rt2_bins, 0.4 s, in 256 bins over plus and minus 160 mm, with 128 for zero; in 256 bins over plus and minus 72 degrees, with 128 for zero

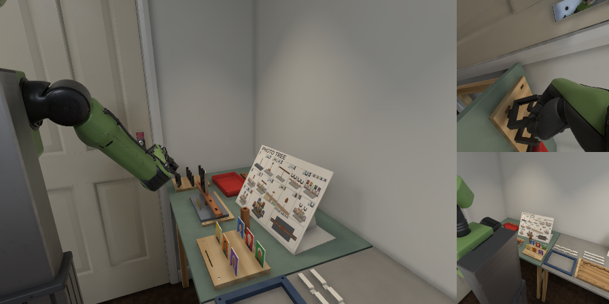R 537 -520 91, -5 -60 -80, 100 -8 0, 0, tips 11 38 124, 16 55 126, 6 43 67, -10 37 59. Base. Camera -669 -279 558, 88 -39 -28, -41 -91 -3

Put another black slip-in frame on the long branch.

0 123 119 157 124 126 125 255 128 128 128 128 128 128 128 128 128 128 128 128 128 128 128
